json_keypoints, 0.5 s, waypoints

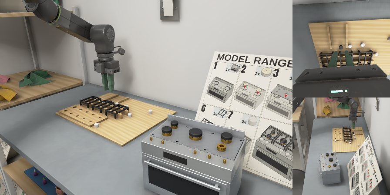R 723 -27 83, -1 0 -100, -14 -99 1, 23. Base. Camera 5 -650 393, 80 49 -36, 51 -86 -4
{"arm": {"points": [723.7, -26.5, 202.7, 725.9, -5.5, 82.6, 720.0, -48.6, 82.9]}, "base": [0.0, 0.0, 0.000]}

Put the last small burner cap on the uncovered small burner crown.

{"arm": {"points": [723.8, -25.9, 146.4, 726.6, -4.6, 26.4, 720.7, -47.6, 26.5]}, "base": [-0.2, 0.0, 0.000]}
